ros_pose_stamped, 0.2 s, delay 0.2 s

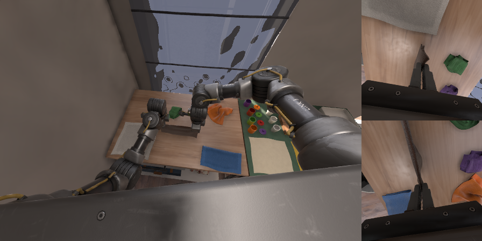R 490 -130 869, 13 -3 -99, 96 -24 13, 6. L 537 57 870, 13 -3 -99, 96 -23 14, 5. Base. Head -6 57. Camera 120 -7 1546, 54 -5 -84, -10 -99 0
right_pose: {position: {x: 0.4899, y: -0.1302, z: 0.8694}, orientation: {x: 0.786, y: 0.615, z: 0.041, w: 0.053}}
right_gripper: {position: 0.0056}
left_pose: {position: {x: 0.5371, y: 0.0573, z: 0.8695}, orientation: {x: 0.785, y: 0.616, z: 0.042, w: 0.054}}
left_gripper: {position: 0.0054}
base: {forward: 0.0000, left: 0.0000, turn_left: 0.000}
head: {pan: -0.100, tilt: 1.000}

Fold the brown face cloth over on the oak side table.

right_pose: {position: {x: 0.4884, y: -0.1301, z: 0.8668}, orientation: {x: 0.786, y: 0.614, z: 0.042, w: 0.054}}
right_gripper: {position: 0.0069}
left_pose: {position: {x: 0.5349, y: 0.0585, z: 0.8663}, orientation: {x: 0.784, y: 0.616, z: 0.045, w: 0.054}}
left_gripper: {position: 0.0065}
